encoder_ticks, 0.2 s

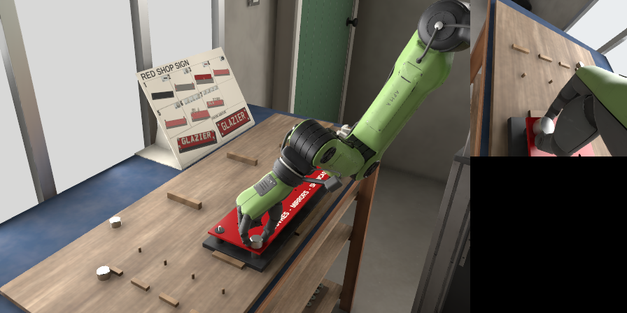R joints 8 20 117 -93 22, 489 -300 68, -5 -12 -99, 93 -36 0, 8, tips 16 30 124, 15 63 125, 6 44 65, -10 42 58. Torso joints 739. Base. Camera 982 126 579, -63 -63 -45, -71 71 1
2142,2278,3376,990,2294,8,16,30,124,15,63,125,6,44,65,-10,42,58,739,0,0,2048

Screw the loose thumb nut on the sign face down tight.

2142,2278,3376,990,2294,0,17,43,121,17,50,121,6,45,63,-10,42,56,739,0,0,2048
